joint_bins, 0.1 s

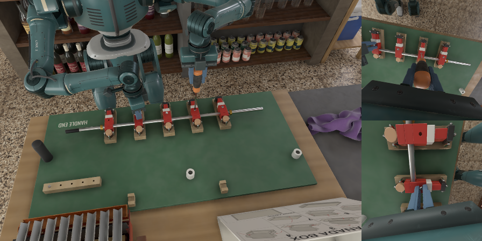R joints 66 13 -74 94 -113 101 162, 421 4 890, 0 1 -100, -100 -6 0, 8. L joints 92 49 -78 103 -86 103 -136, 452 220 1039, 0 0 -100, 20 98 0, 29. Torso joints 393. Base. Camera 1068 -27 1655, -59 18 -79, 29 96 0

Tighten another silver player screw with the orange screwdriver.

132 128 123 128 132 126 88 53 129 128 126 128 128 127 98 0 129 128 128 128
